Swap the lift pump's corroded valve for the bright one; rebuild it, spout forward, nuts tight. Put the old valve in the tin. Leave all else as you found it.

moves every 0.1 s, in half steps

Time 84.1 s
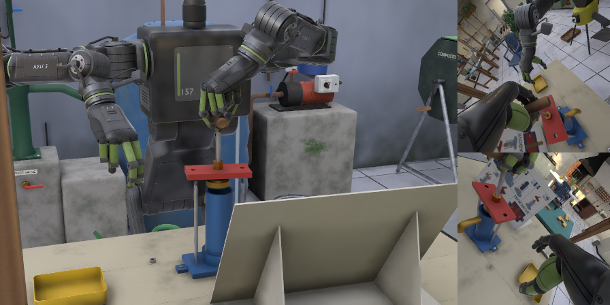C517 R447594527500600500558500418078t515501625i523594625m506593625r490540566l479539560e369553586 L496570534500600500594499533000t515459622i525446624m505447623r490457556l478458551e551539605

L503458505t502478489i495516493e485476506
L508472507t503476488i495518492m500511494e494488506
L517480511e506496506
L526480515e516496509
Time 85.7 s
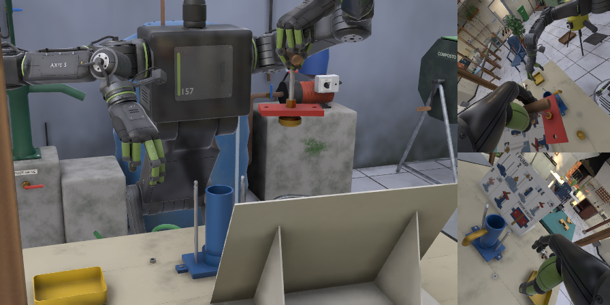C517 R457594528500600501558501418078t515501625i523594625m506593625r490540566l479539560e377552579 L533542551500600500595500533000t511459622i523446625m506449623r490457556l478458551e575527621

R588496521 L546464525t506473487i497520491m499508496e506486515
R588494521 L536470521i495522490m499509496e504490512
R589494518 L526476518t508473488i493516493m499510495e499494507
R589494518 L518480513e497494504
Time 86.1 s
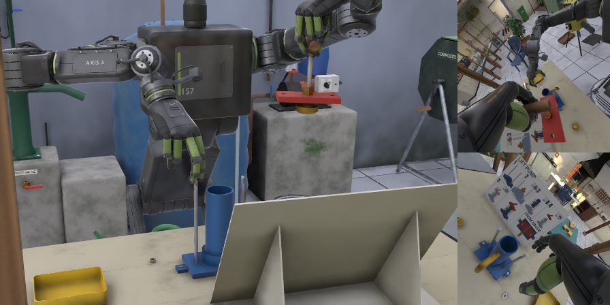C517 R477593532500600500558500418078t515501625i523594625m506593625r490540566l479539560e391550569 L542536555500600500595500533000t509458622i523447624m505449623r490457556l478458551e577525624

R581500520 L509486509t510473487i495519490e496496500
R567508514 Le498498501
R547522511
R523536508 Lt511472486
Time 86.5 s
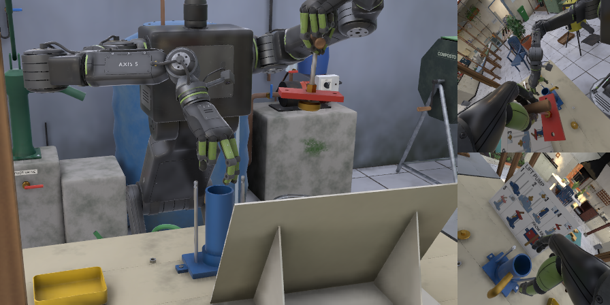C517 R494596534499600500558501418078t515501625i523594625m506593625r490540566l479539560e404550564 L544535556500600500595500533000t510459622i525450624m503450623r490457556l478458551e577524625

R506544506
R500548504
R499540503
R499528503 L500492504499500503500
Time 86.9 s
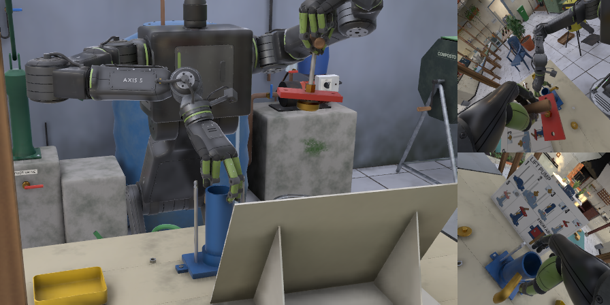C517 R495606535500600500558500418078t515501625i523594625m506593625r490540566l479539560e405555563 L544535556500600500595499533000t511459622i525449624m503450623r490457556l478458551e577524625

R499514503 L500492504t511471485i494519490
hold
hold
hold
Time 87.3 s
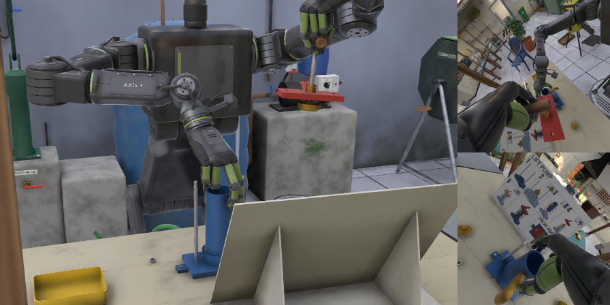C517 R495608535500600500558500418078t515501625i523594625m506593625r490540566l479539560e405556563 L544535556499600500595500533000t510459622i523448624m503450623r490457556l478458551e578524625

hold
hold
L496494505t513471485i496520490
hold
hold
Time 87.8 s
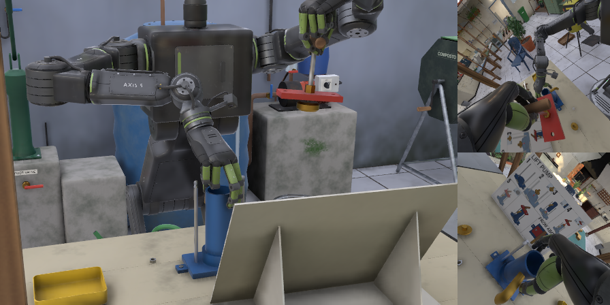C517 R495608535500600500558500418078t515501625i523594625m506593625r490540566l479539560e405556563 L544535556499600500595500533000t511459622i523448624m503450623r490457556l478458551e578525625

hold
Rt500503500i500495500m500495500
Li495521489m502507496
Ri500495500m500495500
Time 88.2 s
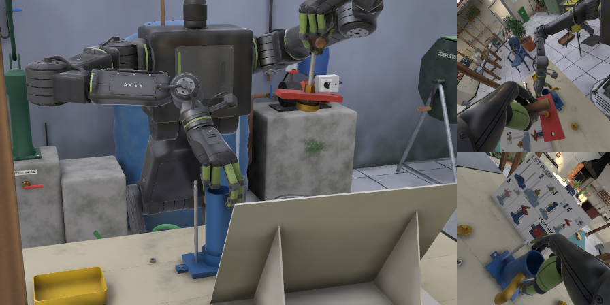C517 R495608535500600500558500418074t515502625i523591625m506591625r490540566l479539560e405556563 L544535556499600500595500533000t511459622i523448624m503451623r490457556l478458551e578525625

Rt500503500i500495500m500495500
Ri500495500m500495500 L498492505t512471485m500506497
Rt500503500i500495500m500495500
Rt500503500i500495500m500495500
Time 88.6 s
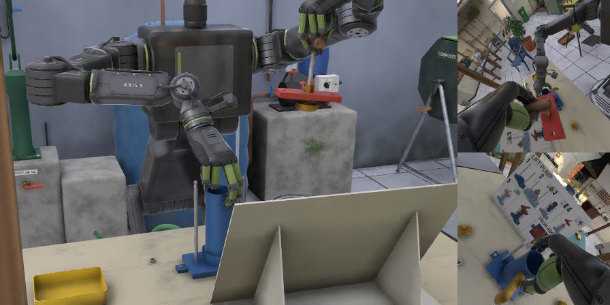C517 R495608535500600500558500418064t515505625i523584625m506584625r490540566l479539560e405556563 L544535556500600500595500533000t512459622i524448624m506450623r490457556l478458551e578525625

Rt500503500i500495500m500495500 Lt513471485i494522488
Rt500503500i500495500m501500500
Rt500503500i500495500m500501500
Rt500503500i501500500
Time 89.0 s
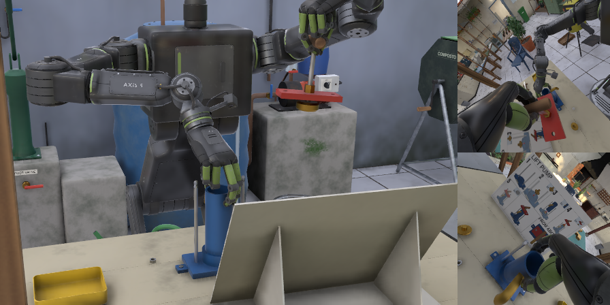C517 R495608534500600500558500418057t515509625i523580625m507582625r490540566l479539560e405556563 L544535556499600500595500533000t513459623i524448624m506450623r490457556l478458551e578525625

Rt500503500
Rt500504500i500501500
Rt500504500
Rt500504500
Rt500505500
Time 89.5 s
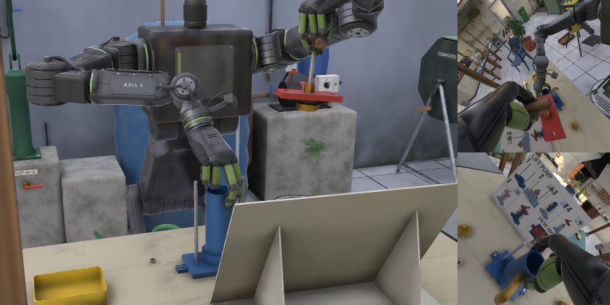C517 R495608535500600500558500418054t515513625i524582625m506583626r490540566l479539560e405556563 L544535556499600500595500533000t514459623i524447624m506450623r490457556l478458551e578525625

Lt513470484
Rt501500500i500499500m500499500
Rt501513498i499492499m500492498r500500498l500500499
Rt502527494i499485498m500485497r500500497l500500497
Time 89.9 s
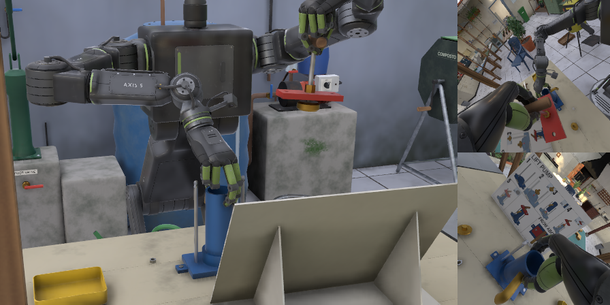C517 R495608535500600500558500418052t514515625i524581625m506582625r490540565l479539559e405556563 L544535556499600500595500533000t516459623i524447625m506451623r490457556l478458551e578525625

Rt504537489i498480497m500481495 Lt510470484m500504498
Rr500500497
Rt504537489i498479496m499480495r500500497l501501498
Rl501501498
Rr500500497l501501498
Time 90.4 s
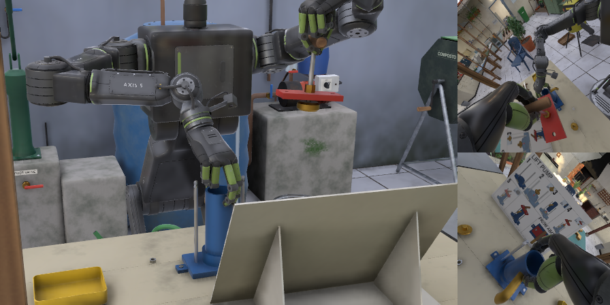C517 R495608535499600500558500418049t514516624i524580625m506581625r490540561l479540555e405556563 L544535556499600500595500533000t516459623i524447625m506451623r490457556l478458551e578525625

Rm500481495r500500497l500500498
hold
R499494503r500501497l500500498
R499488503
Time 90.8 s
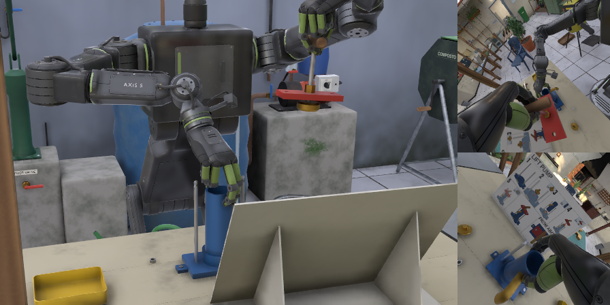C517 R495608535499600500558501418049t515516625i524580625m506581625r491541558l479540553e405556563 L544535556499600500595500533000t516459623i524447625m506451623r490457556l478458551e578525625

R499474503e500484500
R499456503r499501499l500501499e498476501
R498444505e503472501
R496440514
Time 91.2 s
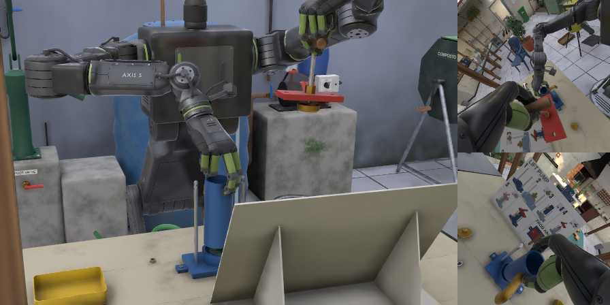C517 R494600535500600500558500418049t515516625i524579625m506581625r490542557l478541552e405552564 L544536556499600500595500533000t516459623i524447625m506451623r490457556l478458551e578525625

R490440524t504538488r500501499l500501499 Lt509470484i494524487m500503499
R479454536
R464468542
R449474536500502500500
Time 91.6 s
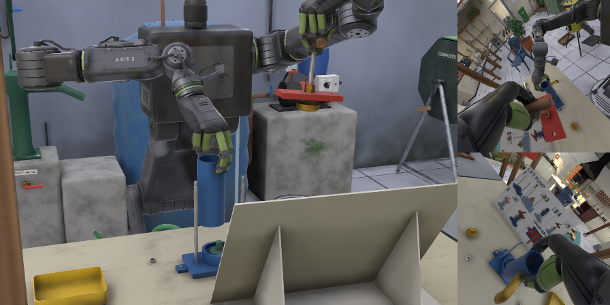C517 R489592542500600500558500418049t515516625i524580625m506581625r490543556l478542551e400549565 L544535556499600500595500533000t516459623i524447624m506451623r490457556l478458551e578525625

R437482523500504500500
R431488503500506500500
R431494482503508501500
R437498468503510501500
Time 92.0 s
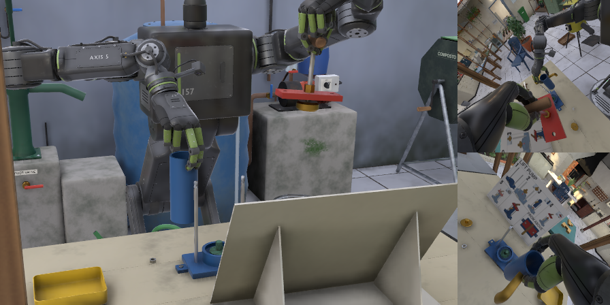C517 R475592541500600500553500415049t515516625i524580625m506581625r490543556l478542551e388550571 L543535556499600500595500533000t516459623i524447624m506451623r490457556l478458551e578525625

R447504456500510500500e466506521
R458508448500510500500e482504512
R470514444501510502500e496508502
R480522447501510502500e503512496
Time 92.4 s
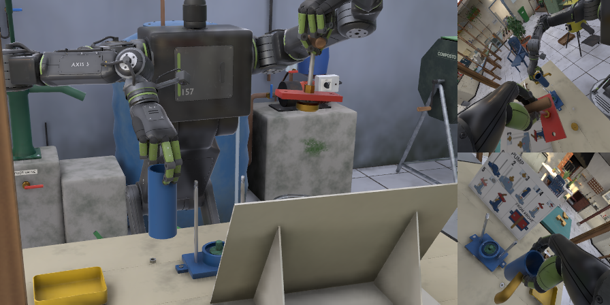C517 R466595531500600501548501412049t515516625i524580625m506581625r490543556l478542551e382551575 L543536556500600500595500533000t516459623i524447624m506451623r490457556l478458551e577525625

R491528450498506501500e513510491
R500532454498504501500
R505536459500504500500
R506536460 Lt508470484m500502499
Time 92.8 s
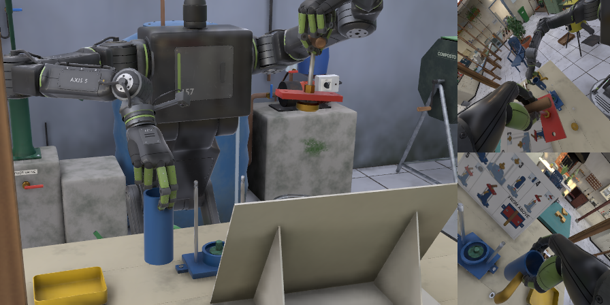C517 R465605519500600501544501410049t515516625i524580625m506581625r490543556l478542551e385554572 L543535556500600500595500533000t516459623i524447624m506451623r490457556l478458551e578525625

R505534468497502499500
R504530478
R503524489500502500500
R503516496
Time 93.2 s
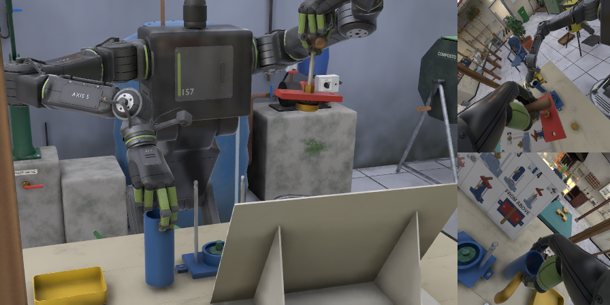C517 R466612513500600501543501410049t515516625i524580625m506581625r490543556l478542551e388558571 L543535556500600500595500533000t515459623i524447624m506450623r490457556l478458551e578525625

R501510502
R502504504
R502498504
R500494504
